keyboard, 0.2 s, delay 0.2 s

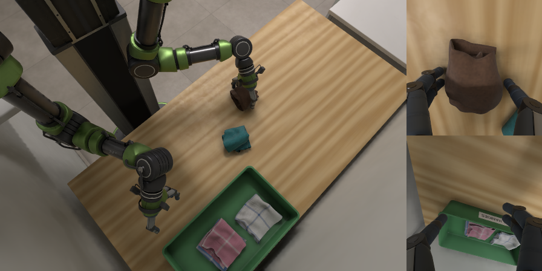R -117 835 30, 16 96 -22, 42 14 90, 100, tips 0 -58 146, 12 58 146, -12 58 146. L 181 948 517, 4 100 -6, 52 -7 -85, 108, tips 0 63 146, 12 -62 147, -12 -61 147. Base. Camera 1750, 1 94 33, 100 -1 0

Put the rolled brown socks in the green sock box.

L> a1 x35 thumb 0 -8 0 index 0 8 0 middle 0 9 0
